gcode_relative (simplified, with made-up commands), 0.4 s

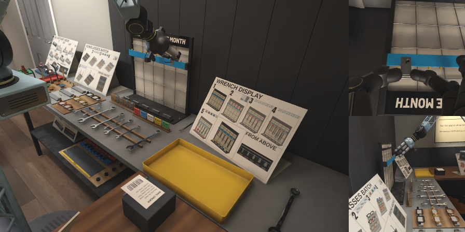R 711 -261 1183, 76 -9 -64, 13 99 2, 14, tips 0 -21 158, 30 104 171, 0 16 161, -30 104 171. Camera -171 -827 1437, 75 46 -48, 53 -84 3

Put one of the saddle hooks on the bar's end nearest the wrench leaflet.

G91 G1 X18.8 Y-10.9 Z-2.9 A0.0 B0.2 C0.1 S0.0
M100 (thumb) 0.0 1.1 -0.5
M100 (index) 0.0 -4.8 3.7
M100 (middle) 0.0 -1.9 -1.3
M100 (ring) 0.0 -4.9 3.7
